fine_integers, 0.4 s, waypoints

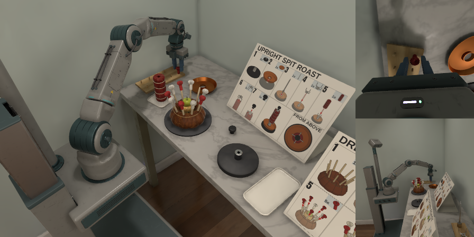R 685 225 49, 0 0 -100, 12 -99 0, 34. Base. Camera -141 -687 786, 49 56 -67, 71 -70 -7
68468,22530,4882,31330,1894,-53,3356,0,0,0

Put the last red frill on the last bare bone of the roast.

68462,22576,4525,31336,1892,-44,3356,7,-2,5
